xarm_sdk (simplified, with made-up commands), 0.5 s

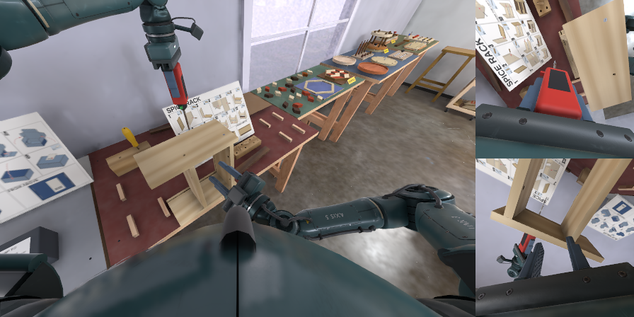R 368 53 1048, 71 71 0, -54 54 -65, 40. L 576 181 1184, 0 0 -100, -100 -6 0, 42. Base. Head 0 49. Camera 108 0 1403, 66 0 -75, 0 -100 0
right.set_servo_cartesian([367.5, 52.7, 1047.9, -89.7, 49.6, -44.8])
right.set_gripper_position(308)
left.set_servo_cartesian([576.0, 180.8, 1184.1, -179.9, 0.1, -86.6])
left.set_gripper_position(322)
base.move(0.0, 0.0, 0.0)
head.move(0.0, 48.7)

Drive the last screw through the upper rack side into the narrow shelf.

right.set_servo_cartesian([364.2, 59.6, 1029.9, -90.2, 29.3, -46.0])
left.set_servo_cartesian([575.8, 180.8, 1185.2, -179.9, 0.1, -86.6])
left.set_gripper_position(245)
base.move(0.3, -0.1, 0.0)
head.move(-0.1, 48.6)
